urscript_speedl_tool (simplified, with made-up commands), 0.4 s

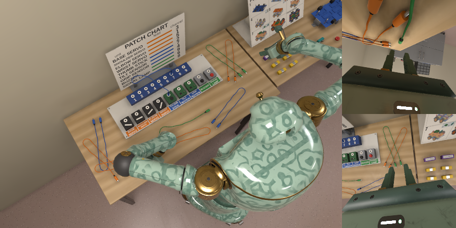R 477 1164 774, -31 87 39, 79 1 61, 26. L -132 1356 229, -61 58 -54, 66 -1 -75, 26. Base. Camera 1412, 1 93 36, 100 -1 0

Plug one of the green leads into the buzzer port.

right: speedl(in_tool([0.000, 0.000, 0.000, 0.00, 0.00, 0.00]), a=5)
right: rq_move(195)
left: speedl(in_tool([0.047, -0.002, 0.076, 0.01, -0.01, -0.02]), a=5)
left: rq_move(195)
set_base([0.000, 0.000, 0.000])
